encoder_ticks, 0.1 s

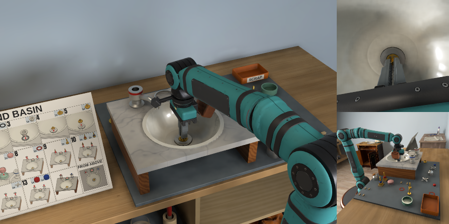R joints -14 -12 113 0 79 98, 521 119 86, 0 0 -100, 99 11 0, 6. Camera -496 402 924, 79 -18 -58, -25 -97 -3
1883,1917,3329,2048,2943,3164,6

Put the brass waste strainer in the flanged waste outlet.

1883,1917,3331,2048,2940,3164,0
